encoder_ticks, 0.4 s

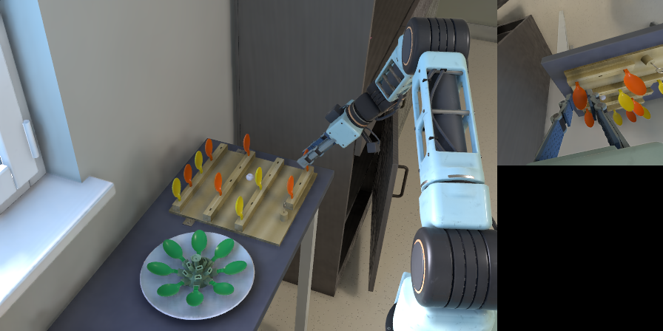R joints 70 59 2 80 55 41 68, 402 -544 70, 60 0 -80, 0 100 0, 30. Torso joints 371. Base. Camera 81 586 968, 31 -72 -62, -92 -39 0
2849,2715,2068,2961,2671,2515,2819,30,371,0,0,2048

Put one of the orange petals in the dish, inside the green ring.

2843,2693,2061,2969,2665,2525,2834,29,371,0,0,2048
